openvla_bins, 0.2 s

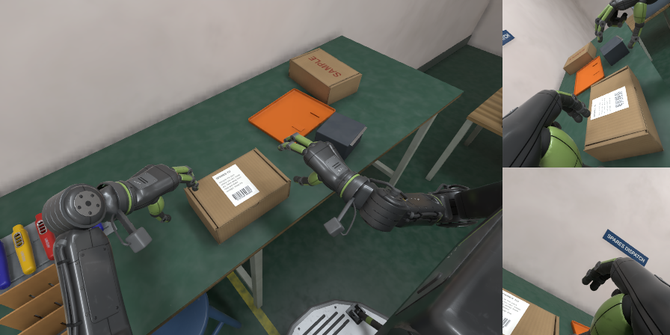R 94 -11 671, -50 -1 86, -39 -89 -24, 70, tips 15 4 125, 24 89 125, 6 89 125, -9 40 66, -22 39 59. L -154 72 616, 16 43 89, -56 78 -28, 70, tips 15 -4 124, 23 -89 125, 7 -89 125, -10 -40 66, -21 -39 60. Base. Camera 1445, -3 -64 -77

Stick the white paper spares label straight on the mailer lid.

done
